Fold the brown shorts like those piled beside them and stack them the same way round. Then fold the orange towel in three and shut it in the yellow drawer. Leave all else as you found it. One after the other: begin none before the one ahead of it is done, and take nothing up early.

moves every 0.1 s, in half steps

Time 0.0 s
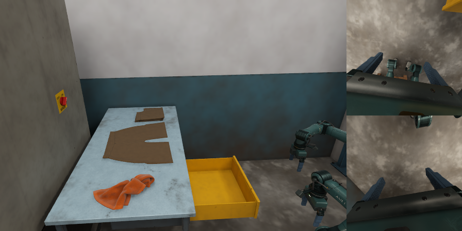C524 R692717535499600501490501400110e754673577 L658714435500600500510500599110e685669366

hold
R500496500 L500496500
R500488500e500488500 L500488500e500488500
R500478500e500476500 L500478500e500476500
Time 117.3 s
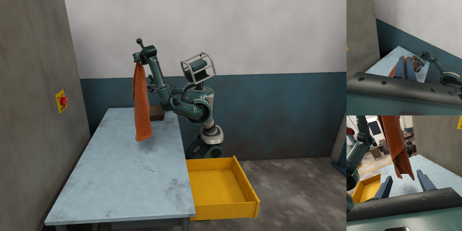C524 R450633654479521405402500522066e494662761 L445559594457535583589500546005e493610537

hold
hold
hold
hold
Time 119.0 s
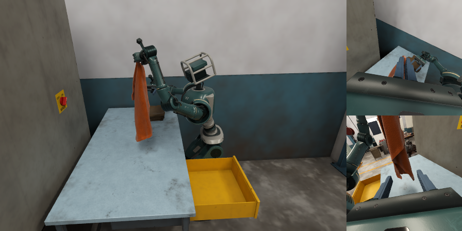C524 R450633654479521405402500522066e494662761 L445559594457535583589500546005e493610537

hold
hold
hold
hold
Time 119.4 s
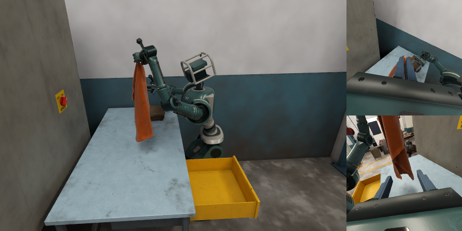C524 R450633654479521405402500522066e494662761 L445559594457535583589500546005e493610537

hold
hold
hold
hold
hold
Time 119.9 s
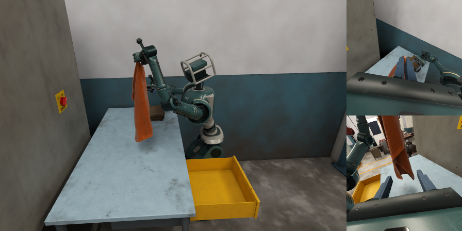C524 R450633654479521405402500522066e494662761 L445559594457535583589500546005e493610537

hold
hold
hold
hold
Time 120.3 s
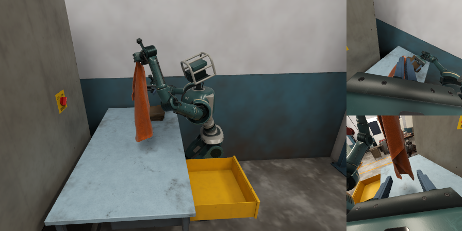C524 R450633654479521405402500522066e494662761 L445559594457535583589500546005e493610537

hold
hold
hold
hold
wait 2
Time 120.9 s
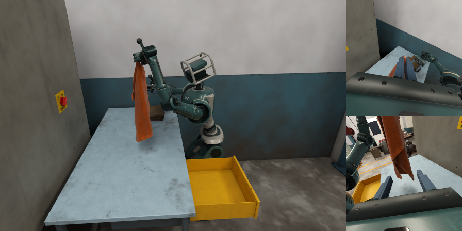C524 R450633654479521405402500522066e494662761 L445559594457535583589500546005e493610537

hold
hold
hold
hold
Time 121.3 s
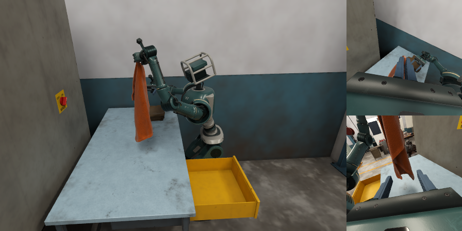C524 R450633654479521405402500522066e494662761 L445559594457535583589500546005e493610537

hold
hold
hold
R500518492500496500494
R499538483498492499500
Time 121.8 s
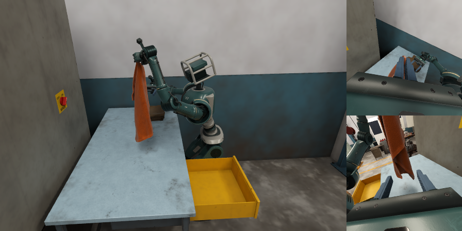C524 R450636653481521404402500520061e494663761 L445559594457535583589500546005e493610537

R496558472498488499500e494532486
R497568463498486499500
R498570460498484499500
R499566456497484501500
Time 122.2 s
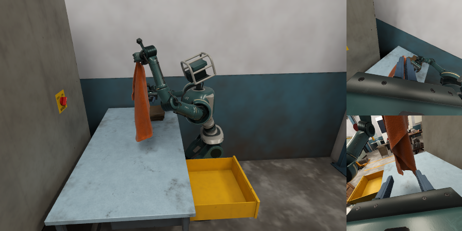C524 R449650645491519402400501509060e492672756 L445559594457535583589500546005e493610537

R500562454497484501500
R501560450498482499500
R500556448498482499500
R500552446497484501500
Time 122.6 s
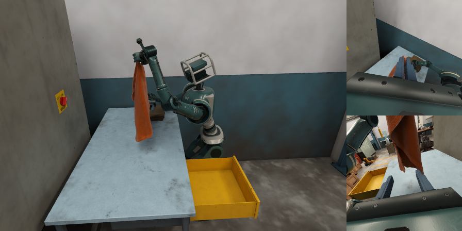C524 R449663634505517402400500495060e488681745 L445559594457535583589500546005e493610537

R501550442497484501500
R504546440498482499500
R506542435496480499500
R506538433496482499500
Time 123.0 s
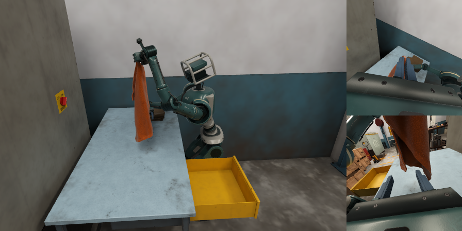C524 R450673620519515403402500481060e484688732 L445559594457535583589500546005e493610537

R505530445498486499500
R504518461500492500500
R502508482500496500500
R500502494
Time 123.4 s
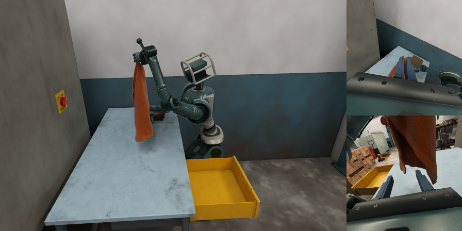C524 R450677613525514404403501475060e481690722 L445559594457535583589500546005e493610537

hold
hold
hold
hold
R499498502
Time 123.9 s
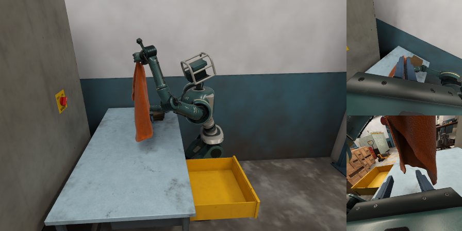C524 R450677613525514404403501475060e481690722 L445559594457535583589500546005e493610537

hold
hold
hold
R504500489
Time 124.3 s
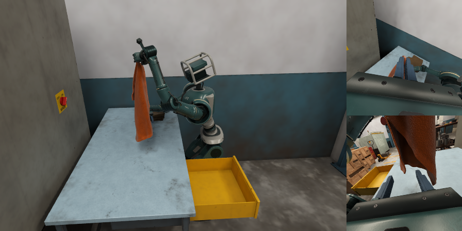C524 R450676613525514404403501475060e481690722 L445559594457535583589500546005e493610537

R508500475498498499500
R509502463496496501500 L501500498
R512502455
R513502452498496499500
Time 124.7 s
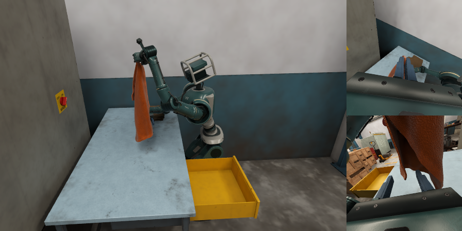C524 R453677604527512404404500473060e480691717 L445559594457535583589500546005e493610537

R515502452498496499500
R509502463498496499500
R506500475498498499500
R504500487
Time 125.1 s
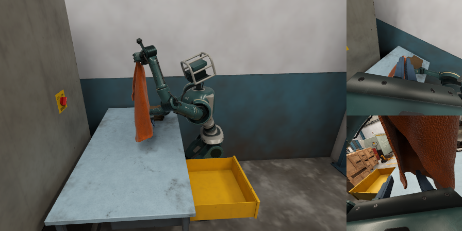C524 R455677597529510405404500470060e479691709 L445559594457535583589500546005e493610537

hold
hold
hold
R500500500500500500460
R500500500500500500460
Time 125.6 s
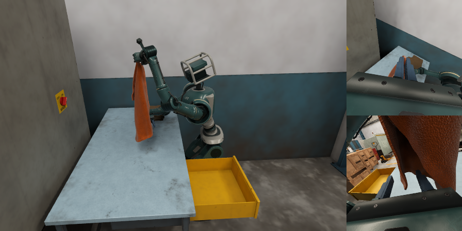C524 R455677597529510405404500471059e479692709 L445559594457535583589500546005e493610537

R500500500500500500460
R500500500500500500460
R500500500500500500460
hold
